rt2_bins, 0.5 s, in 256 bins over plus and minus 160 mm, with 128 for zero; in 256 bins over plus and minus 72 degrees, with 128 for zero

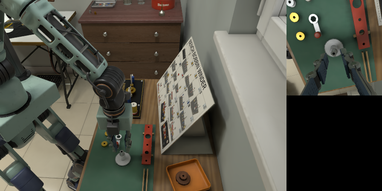R 476 59 890, 0 0 -100, 92 40 0, 32. Base. Camera 766 -279 1512, -37 65 -67, 89 46 -4

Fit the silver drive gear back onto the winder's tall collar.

0 127 128 106 128 128 128 197 128 128 128
